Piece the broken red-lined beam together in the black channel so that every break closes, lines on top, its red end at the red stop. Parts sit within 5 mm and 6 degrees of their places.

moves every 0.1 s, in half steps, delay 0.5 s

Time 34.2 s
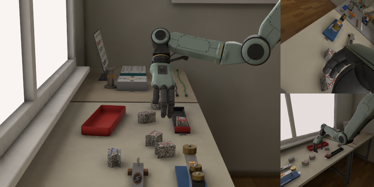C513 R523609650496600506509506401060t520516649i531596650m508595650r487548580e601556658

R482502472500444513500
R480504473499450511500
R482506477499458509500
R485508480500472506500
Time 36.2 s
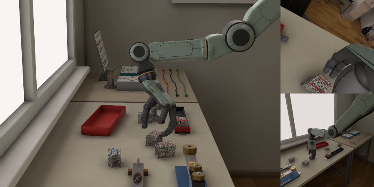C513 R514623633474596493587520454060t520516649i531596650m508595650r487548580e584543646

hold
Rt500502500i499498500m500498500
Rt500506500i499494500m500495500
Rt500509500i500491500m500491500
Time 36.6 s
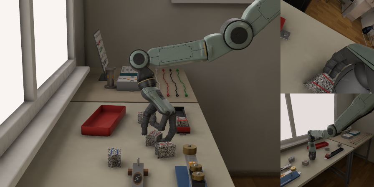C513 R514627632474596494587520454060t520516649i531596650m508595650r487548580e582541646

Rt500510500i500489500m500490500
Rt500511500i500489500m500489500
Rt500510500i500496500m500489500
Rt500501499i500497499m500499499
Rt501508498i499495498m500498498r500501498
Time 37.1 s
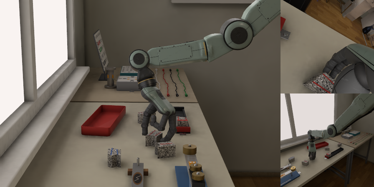C513 R514627632474596493587520454053t520520649i530592650m508592650r487548580e582541646

Rt501515496i499492498m499495497r500500496
Rt501517496
Rt501517496i499491498m499492498r500500496
R502492499i499490498r500500497
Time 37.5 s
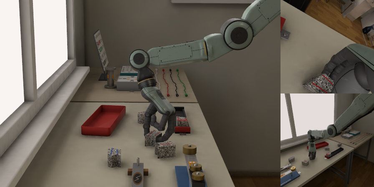C513 R514627632474596493587520454038t520526650i531583651m508583651r487548580e582541646

R500482500r500500497
R500466500r500501497
R500452500
R502444499m500492497r500501497
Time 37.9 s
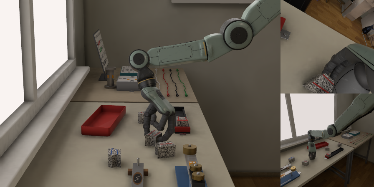C513 R514627632474596493587520454036t519528648i531583650m508583650r487548576e582541646

R500444500
R500460500r500501497
R500478500
R500490500
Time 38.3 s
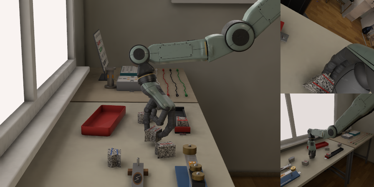C513 R514623632474596493587520454036t519528648i531583650m508583650r487549572e584543646

Rr500502499
hold
hold
B504500500
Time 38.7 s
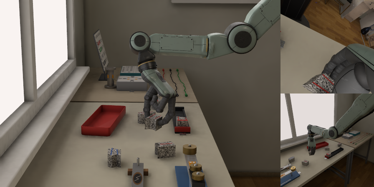C513 R514612632474596493587520454036t519528648i531583650m508583650r487550569e586545646

B515500500
B529500500
B539500500
R492506496 B543500500
B539500500
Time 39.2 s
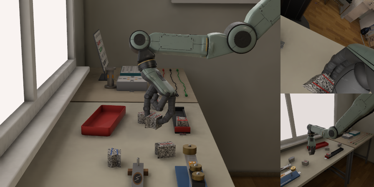C513 R514611632474596493587520454036t519528648i531583650m508583650r487552567e586545646

B527500500
B512500500
hold
hold
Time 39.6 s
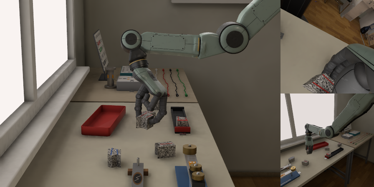C513 R507611630474596493587520454036t519528648i531583650m508583650r487552567e575545642

hold
hold
hold
hold
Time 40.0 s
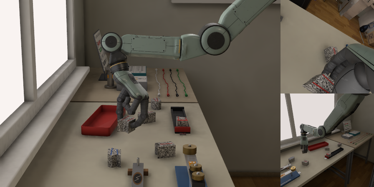C513 R491612624475597494587520454036t519528648i531583650m508583650r487552567e563544638

hold
hold
hold
R496496508500504500500
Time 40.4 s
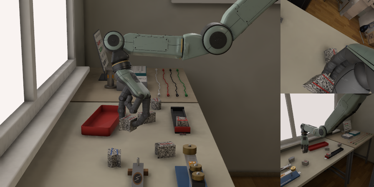C513 R492611625474596493587520454036t519528648i531583650m508583650r487552567e564545638

R492492515501512502500
R475490521499524504500
R461492522498536507500
R465492527500548506500
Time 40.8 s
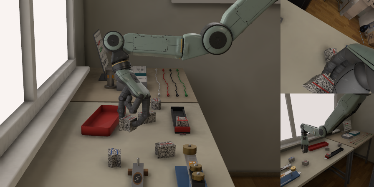C513 R492611625474596493587520454036t519528648i531583650m508583650r487552567e564545638

R480494534502556506500
R496494537499558504500
R508494542499558503500
R519494544501558502500
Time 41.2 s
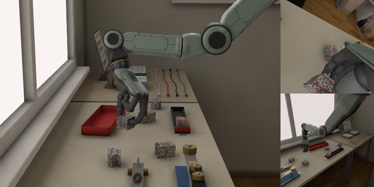C513 R490610628472596496581521446036t519528648i531583650m508583650r487552567e563544640

R528496545501558502500
R535498547500558500500
R544498548499556498500
R553498550497556499500
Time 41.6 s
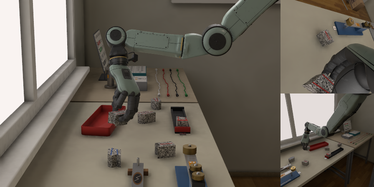C513 R484609635470595508553524419036t519528648i531583650m508583650r487552567e567547645

R557498550497556499500
R561498549497556499500
R563498548497556499500
R564500546497556499500
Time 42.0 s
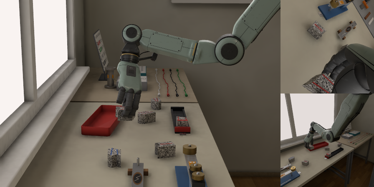C513 R489608644475595519517524404036t519528648i531583650m508583650r487552567e579556648

R564500546497554499500
R562500546497554499500
R560500545497556499500
R555502543498558501500
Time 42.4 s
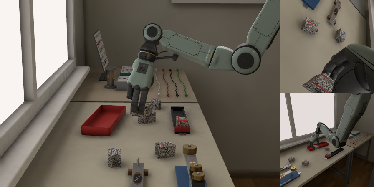C513 R503608657487596526470522407036t519528648i531583650m508583650r487552567e595564649

R551504544498558501500
R547504545498556501500
R545504544500556500500
R543508545500558500500
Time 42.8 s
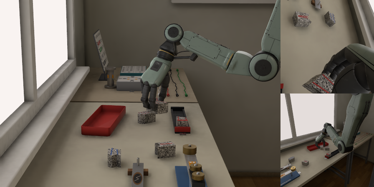C513 R517608668499596526434519427036t519528648i531583650m508583650r487552567e611569648

R539514546500554500500
R533530542502538499500
R525544531502522499500
R514540516
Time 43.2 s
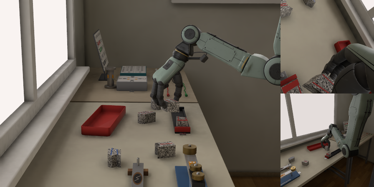C513 R529609678509597522409517462036t519528648i531583650m508583650r487552567e623572644

R504528505
R500514500502500499500
hold
hold
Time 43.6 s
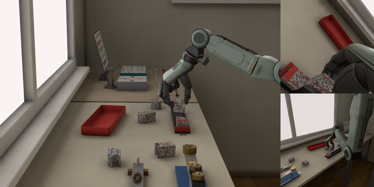C513 R538613687516597516401517499036t519528648i531583650m508583650r487552567e630572641

hold
R501506496
R499514492
R499518490
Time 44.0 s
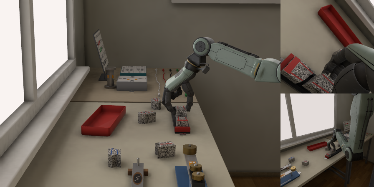C513 R540619690517597516401517504036t519528648i531583650m508583650r487552567e632572640

R499520492
R501518496
R500514500
R501508497
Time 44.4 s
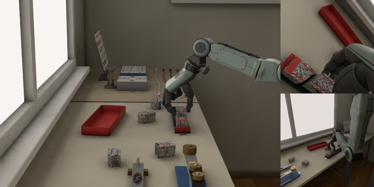C513 R540621689517597516402517504036t519528648i531583650m508583650r487552567e632572639

R501506496
R501502496
hold
hold
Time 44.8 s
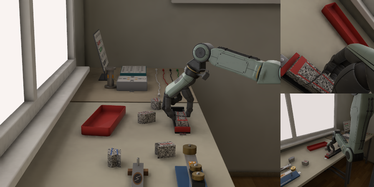C513 R540625688517597516402517504036t519528648i531583650m508583650r487552567e633572639

hold
Rt501508499i499495499m500496499
R500498500t499500500i500499500m500499500
Rt500499500i500501500m500501500
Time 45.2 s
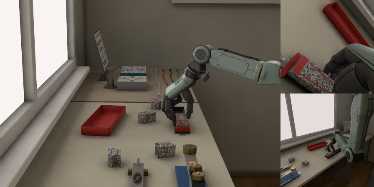C513 R540626687517597516401517504036t519528648i531582650m508583650r487552567e634572639

R500496500
R500488500t500500499i500501500m500501500
R498476501i500501500m500501500
R492454503499504503500t500496500i500505500m500505500r500500501
R485440505498512507500t500492501i500510500m500509500r500498505
R470450512496530514500t500491501i500510500m500510500r500499506
R457470517494546521500r500499506
R450484519496554527500t500498500r500499506
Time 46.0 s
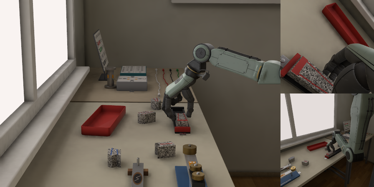C513 R540624687517597516401517504040t519525648i531584650m508584650r487552567e634572638

R449492517499554528500r500498505
R452496514503552527500r500498504
R454500514506548523500
R457504510507546521500
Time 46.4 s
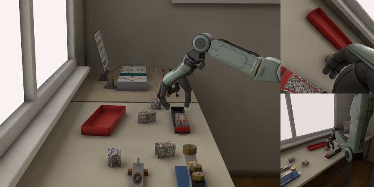C513 R535613689511599511402509520058t519517649i531594650m508594650r487551572e632572640

R459508510509542520500r500500501
R465510510510530516500
R477512506505518509500
R488510502501508504500
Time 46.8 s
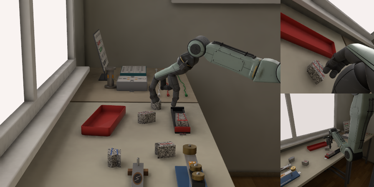C513 R523612693496599509418491557060t519516649i531595650m508596650r487549579e631572640

hold
hold
R493506504
R483514512
